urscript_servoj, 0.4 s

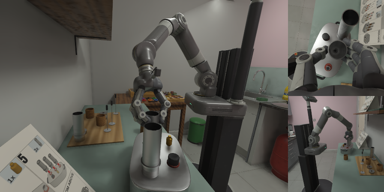R joints 6 31 54 108 -3 44 3, 422 452 228, -15 53 -83, 94 33 4, 46, tips 0 -33 176, 30 27 177, 0 36 179, -30 27 177. Torso joints 743. Base. Camera 446 896 419, 2 -97 -24, -100 -3 4
servoj([0.1016, 0.5427, 0.9421, 1.8831, -0.0440, 0.7697, 0.0499])
rq_move(177)
set_thumb([0.000, -0.033, 0.176])
set_index([0.030, 0.027, 0.177])
set_middle([0.000, 0.036, 0.179])
set_ring([-0.030, 0.027, 0.177])
set_torso([0.743])
set_base([0.000, 0.000, 0.0000])

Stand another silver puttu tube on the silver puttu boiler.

servoj([0.1000, 0.5438, 0.9405, 1.8843, -0.0445, 0.7664, 0.0512])
rq_move(172)
set_thumb([0.000, -0.036, 0.176])
set_index([0.030, 0.030, 0.177])
set_middle([0.000, 0.039, 0.179])
set_ring([-0.030, 0.030, 0.177])
